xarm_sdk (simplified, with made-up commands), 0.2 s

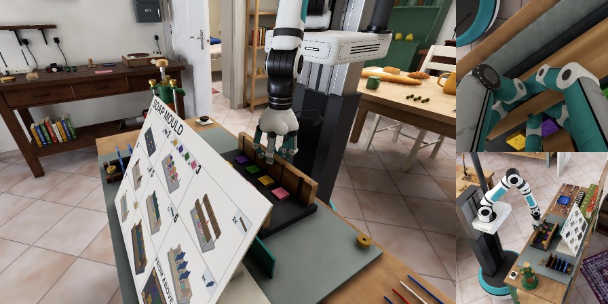R 394 265 88, 2 4 -100, 100 -1 2, 18, tips 0 -11 139, 11 -11 140, 8 18 142, -10 17 143, -10 -11 140. Base. Camera 782 674 441, -43 -74 -52, -86 50 0
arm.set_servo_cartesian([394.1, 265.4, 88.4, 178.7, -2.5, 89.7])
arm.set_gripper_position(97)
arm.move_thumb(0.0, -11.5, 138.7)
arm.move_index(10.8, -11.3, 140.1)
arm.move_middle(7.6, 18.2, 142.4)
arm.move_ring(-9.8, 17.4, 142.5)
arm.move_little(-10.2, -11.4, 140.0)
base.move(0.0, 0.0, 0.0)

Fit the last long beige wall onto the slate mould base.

arm.set_servo_cartesian([394.2, 265.7, 83.5, 178.6, -2.5, 89.7])
arm.set_gripper_position(20)
arm.move_thumb(0.0, 1.0, 129.9)
arm.move_index(-5.2, 19.7, 120.1)
arm.move_middle(4.5, -20.7, 114.4)
arm.move_ring(-0.7, -19.4, 112.6)
arm.move_little(12.6, 6.2, 118.3)
base.move(0.2, -0.1, 0.0)
